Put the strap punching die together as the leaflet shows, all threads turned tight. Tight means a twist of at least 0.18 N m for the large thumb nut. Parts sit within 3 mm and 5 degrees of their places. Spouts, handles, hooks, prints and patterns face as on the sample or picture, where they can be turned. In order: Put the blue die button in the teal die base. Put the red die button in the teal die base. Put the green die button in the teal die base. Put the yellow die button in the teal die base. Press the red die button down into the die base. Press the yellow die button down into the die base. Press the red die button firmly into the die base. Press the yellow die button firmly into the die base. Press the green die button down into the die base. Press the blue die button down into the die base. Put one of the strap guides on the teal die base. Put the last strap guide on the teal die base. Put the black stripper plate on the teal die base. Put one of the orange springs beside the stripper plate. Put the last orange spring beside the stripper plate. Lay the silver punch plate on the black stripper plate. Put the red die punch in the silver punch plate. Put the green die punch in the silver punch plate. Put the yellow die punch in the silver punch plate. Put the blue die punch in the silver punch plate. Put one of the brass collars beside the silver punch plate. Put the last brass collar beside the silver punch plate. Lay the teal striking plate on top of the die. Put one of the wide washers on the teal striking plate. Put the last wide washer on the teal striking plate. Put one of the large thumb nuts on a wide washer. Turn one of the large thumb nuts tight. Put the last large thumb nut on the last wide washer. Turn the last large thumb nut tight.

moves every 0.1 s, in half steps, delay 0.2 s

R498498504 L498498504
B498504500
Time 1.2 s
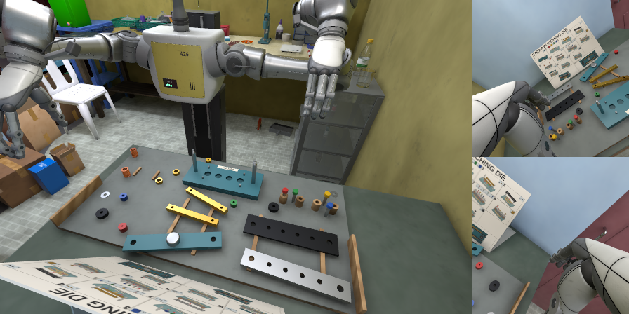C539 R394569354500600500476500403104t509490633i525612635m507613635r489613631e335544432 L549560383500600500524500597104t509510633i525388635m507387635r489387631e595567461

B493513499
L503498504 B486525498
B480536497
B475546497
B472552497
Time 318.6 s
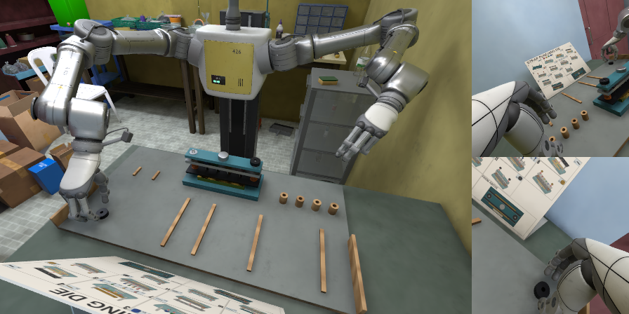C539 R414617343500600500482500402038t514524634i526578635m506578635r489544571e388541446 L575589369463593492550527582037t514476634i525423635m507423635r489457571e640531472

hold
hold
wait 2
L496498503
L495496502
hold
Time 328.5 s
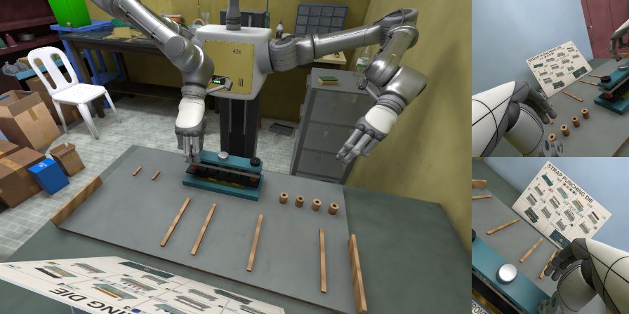C539 R475596374500600500485500401040t514521635i525577636m507577635r489543571e413510446 L575591369463593492549527583037t514476634i525423635m507423635r489457571e640531472

R471500486500490500500
R470498497500488500500t500501500
R473498505498486499500t500498500
R477498511498488499500t499496500
R481498518500488500500
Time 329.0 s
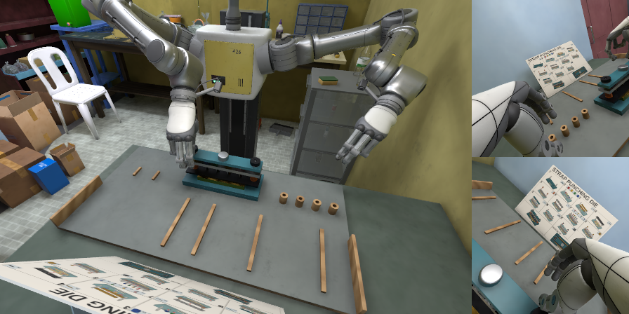C539 R470596370500600500495500400032t515530633i525577636m507577635r489543571e408513446 L575591369463593492550527583037t514476634i525423635m507423635r489457571e640531472

R485500524500488500500t499494501
R491500529500488500500t499493501
R498500532500488500500t498491502
R509498528500490500500t498491501e496494505
R518498524500490500500e502496501
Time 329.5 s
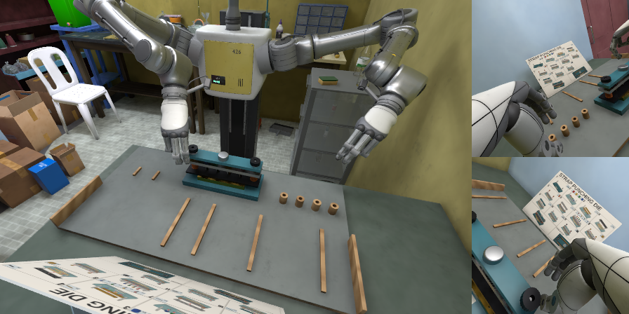C539 R466596375500600500506500400034t515528633i525577636m507577635r489543571e400513450 L575591369463593492549527583037t514476634i525423635m507423635r489457571e640531472

R524498520500488500500e506500496
R525498514501488498500
R523498507501490498500t500502500
R523500502500490500500t500503500
R524498496500488500500t501504500
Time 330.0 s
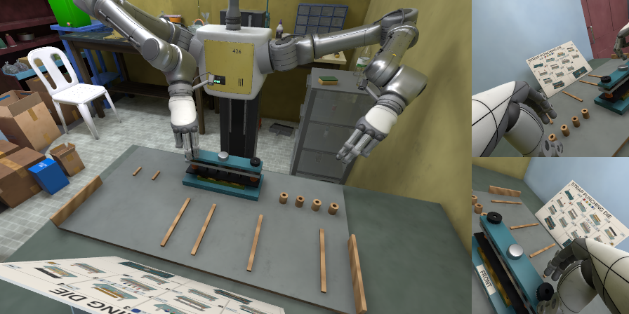C539 R472596380500600500516500401042t513519634i525577636m507577635r489543571e400512450 L575591369463593492549527583037t514476634i525423635m507423635r489457571e640530472

R525498489500488500500t501505500
R517498482498488499500t501507500
R508500477498490499500
R498500475500490500500t501508499
R489500475500488500500t501507499
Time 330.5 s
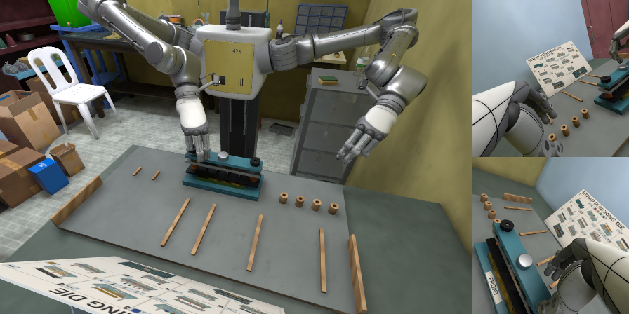C539 R478596377500600500527500404041t514520635i525577636m507577635r489543571e402515447 L575591369463593492549527583037t514476634i525423635m507423635r489457571e640531472

R479500479500488500500
R475500486498488499500
R474498494498488499500t500498500
R473498501498488499500t499496500
R472500507500488500500t499495500
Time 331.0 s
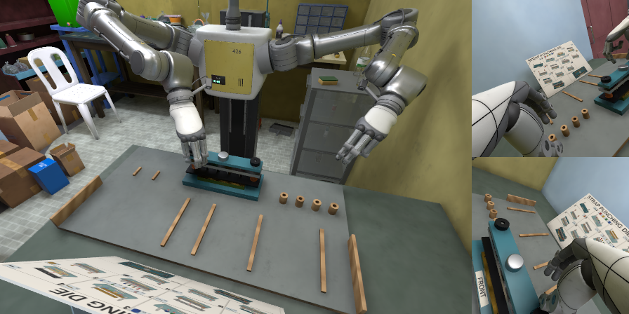C539 R475596371500600500536500407031t515530634i525577636m507577635r489543571e400521446 L575591369463593492550527583037t514476634i525423635m507423635r489457571e640530472

R477500516500488500500t499494501
R483498523500488500500t499493501
R488498530501488498500t499492501
R496500531501490498500t499492501
R505500531500490500500
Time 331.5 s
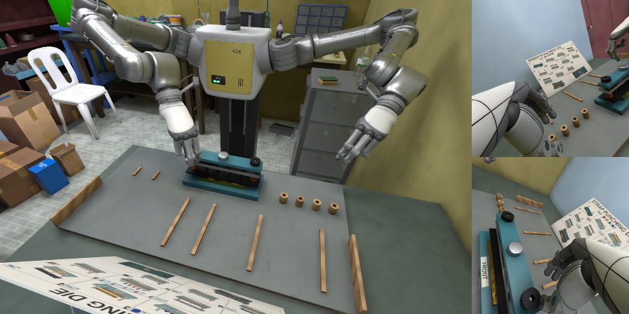C539 R469596374500600500547500412034t515527634i525577636m507577635r489543571e392525448 L575591369463593492549527583037t514476634i525423635m507423635r489457571e640530472

R514498526500488500500
R517498521500488500500
R509498513t500501500
Rt500503500
Rt501504500
